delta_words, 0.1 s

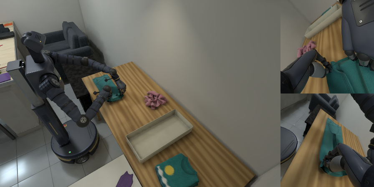R -316 1039 1009, 1 100 -3, -30 3 96, 0, tips 14 40 124, 22 51 126, 2 50 125, -13 47 122, -28 49 109. L -189 1040 1082, 1 100 -3, -74 3 68, 0, tips 15 -38 125, 22 -51 126, 9 -51 126, -13 -47 121, -28 -49 109. Base. Camera 1896, 0 69 72, 100 0 0

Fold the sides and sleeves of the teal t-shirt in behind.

R left 3 up 24 away 7 tipnear 1t507537479i496478489m502490494r500500500l500500500 L left 3 up 24 away 6 tipnear 1 tipright 1 open 1t506458477i497524488m496513493r500500500l500500500 B500500500
